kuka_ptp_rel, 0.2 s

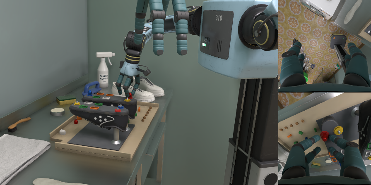R joints 64 75 -82 137 64 -86 19, 351 -266 1077, 12 -12 -99, 72 69 0, 22, tips 18 -19 131, 19 19 131, -19 19 131, -19 -19 131. L joints -11 128 20 93 -52 93 -75, 430 388 1361, 0 0 -100, 0 -100 0, 112, tips 19 66 131, 19 -66 131, -19 -66 131, -19 66 131. Torso joints 889. Base. Camera 574 853 1413, -23 -93 -28, -97 23 3

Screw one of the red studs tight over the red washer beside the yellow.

R: PTP_REL {A1 -0.29, A2 0.33, A3 0.16, A4 0.22, A5 -0.34, A6 0.63, A7 -3.56}
R: GRIP(21.5)
